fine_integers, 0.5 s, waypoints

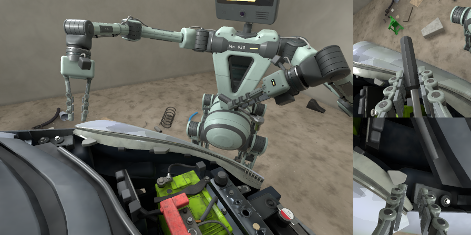R 742 -412 949, 45 9 -89, 64 -73 25, 19. L 541 27 966, -17 -71 -68, -71 57 -42, 19. Camera 1081 26 1265, -77 -28 -57, -35 94 1
74246,-41217,94942,27454,11231,7111,1941,54056,2701,96649,8998,-23606,9068,1901

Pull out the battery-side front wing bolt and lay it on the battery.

78532,-46159,91787,28162,11005,6932,1941,54064,2729,96728,8980,-23601,9070,0
